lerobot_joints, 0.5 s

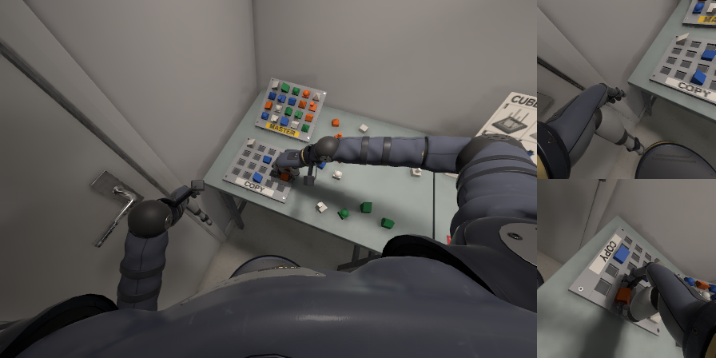R joints 57 52 -93 106 58 -32 6, 454 -133 26, -1 1 -100, 54 84 0, 29, tips 14 26 124, 24 69 125, 7 69 125, -10 43 56, -22 41 51. L joints -14 13 -14 140 1 -92 49, 355 154 93, -5 -32 -94, -91 -37 17, 96, tips 15 12 123, 21 -106 124, 4 -106 125, -13 -107 122, -28 -104 102. Torso joints 740. Base. Camera 114 -11 653, 47 -8 -88, -17 -99 0
{"right_j1.pos": 57.0, "right_j2.pos": 51.6, "right_j3.pos": -92.7, "right_j4.pos": 106.2, "right_j5.pos": 57.9, "right_j6.pos": -32.1, "right_j7.pos": 5.8, "right_grip.pos": 30, "right_thumb_x.pos": 14.4, "right_thumb_y.pos": 25.7, "right_thumb_z.pos": 123.7, "right_index_x.pos": 24.0, "right_index_y.pos": 69.1, "right_index_z.pos": 124.9, "right_middle_x.pos": 6.6, "right_middle_y.pos": 69.4, "right_middle_z.pos": 124.9, "right_ring_x.pos": -9.9, "right_ring_y.pos": 42.5, "right_ring_z.pos": 55.9, "right_little_x.pos": -21.8, "right_little_y.pos": 41.4, "right_little_z.pos": 51.3, "left_j1.pos": -14.2, "left_j2.pos": 13.1, "left_j3.pos": -14.5, "left_j4.pos": 139.7, "left_j5.pos": 0.8, "left_j6.pos": -92.5, "left_j7.pos": 48.7, "left_grip.pos": 100, "left_thumb_x.pos": 15.0, "left_thumb_y.pos": 12.0, "left_thumb_z.pos": 123.1, "left_index_x.pos": 21.1, "left_index_y.pos": -105.7, "left_index_z.pos": 124.2, "left_middle_x.pos": 4.0, "left_middle_y.pos": -106.2, "left_middle_z.pos": 125.3, "left_ring_x.pos": -12.6, "left_ring_y.pos": -106.9, "left_ring_z.pos": 121.5, "left_little_x.pos": -28.2, "left_little_y.pos": -104.4, "left_little_z.pos": 102.2, "t1.pos": 739.6, "forward.pos": 0.0, "left.pos": 0.0, "turn_left.pos": 0.0}

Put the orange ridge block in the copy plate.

{"right_j1.pos": 58.5, "right_j2.pos": 52.8, "right_j3.pos": -92.0, "right_j4.pos": 108.6, "right_j5.pos": 58.9, "right_j6.pos": -34.1, "right_j7.pos": 6.2, "right_grip.pos": 34, "right_thumb_x.pos": 15.3, "right_thumb_y.pos": 23.2, "right_thumb_z.pos": 123.6, "right_index_x.pos": 24.0, "right_index_y.pos": 70.3, "right_index_z.pos": 125.0, "right_middle_x.pos": 6.6, "right_middle_y.pos": 70.7, "right_middle_z.pos": 124.9, "right_ring_x.pos": -10.0, "right_ring_y.pos": 42.7, "right_ring_z.pos": 57.2, "right_little_x.pos": -21.6, "right_little_y.pos": 40.9, "right_little_z.pos": 52.4, "left_j1.pos": -14.2, "left_j2.pos": 13.2, "left_j3.pos": -14.5, "left_j4.pos": 139.8, "left_j5.pos": 0.8, "left_j6.pos": -92.5, "left_j7.pos": 48.7, "left_grip.pos": 100, "left_thumb_x.pos": 15.0, "left_thumb_y.pos": 12.0, "left_thumb_z.pos": 123.1, "left_index_x.pos": 21.1, "left_index_y.pos": -105.7, "left_index_z.pos": 124.2, "left_middle_x.pos": 4.0, "left_middle_y.pos": -106.2, "left_middle_z.pos": 125.3, "left_ring_x.pos": -12.6, "left_ring_y.pos": -106.9, "left_ring_z.pos": 121.5, "left_little_x.pos": -28.2, "left_little_y.pos": -104.4, "left_little_z.pos": 102.2, "t1.pos": 739.6, "forward.pos": -0.2, "left.pos": 0.0, "turn_left.pos": 0.0}
